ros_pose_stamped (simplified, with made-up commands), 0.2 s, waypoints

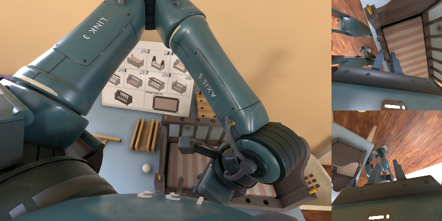R 409 -327 299, -24 6 -97, -25 -97 0, 35. L 250 61 138, -1 27 -96, 100 1 0, 20. Base. Head 36 45. Camera 95 48 512, 57 42 -71, 59 -81 0
right_pose: {position: {x: 0.4087, y: -0.3273, z: 0.2993}, orientation: {x: -0.984, y: 0.125, z: 0.125, w: 0.017}}
right_gripper: {position: 0.0347}
left_pose: {position: {x: 0.2504, y: 0.0613, z: 0.1377}, orientation: {x: -0.697, y: -0.703, z: -0.095, w: 0.100}}
left_gripper: {position: 0.0197}
base: {forward: 0.0000, left: 0.0000, turn_left: 0.000}
head: {pan: 0.628, tilt: 0.785}

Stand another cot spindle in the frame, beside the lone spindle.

right_pose: {position: {x: 0.4087, y: -0.3272, z: 0.2996}, orientation: {x: -0.984, y: 0.125, z: 0.125, w: 0.017}}
left_pose: {position: {x: 0.2502, y: 0.0614, z: 0.1375}, orientation: {x: -0.697, y: -0.703, z: -0.095, w: 0.098}}
left_gripper: {position: 0.0258}
base: {forward: -0.0001, left: 0.0000, turn_left: 0.000}
head: {pan: 0.627, tilt: 0.785}
